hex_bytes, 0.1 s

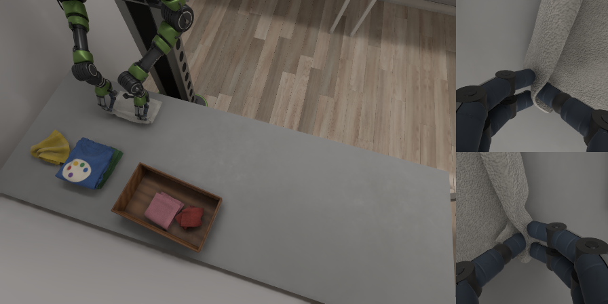R -635 999 610, -14 88 -46, -35 -48 -81, 0, tips 0 -14 145, 12 4 146, -12 3 147. L -440 997 553, -13 88 -47, 15 48 86, 0, tips 0 13 143, 12 -5 146, -12 -3 146. Base. Camera 1835, 1 94 34, 100 -1 0

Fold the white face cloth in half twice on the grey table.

7FC7CF7C178381E811FFF80080080080080080080080080080183A7C98948227F2FFF800800800800800800800800800800800800
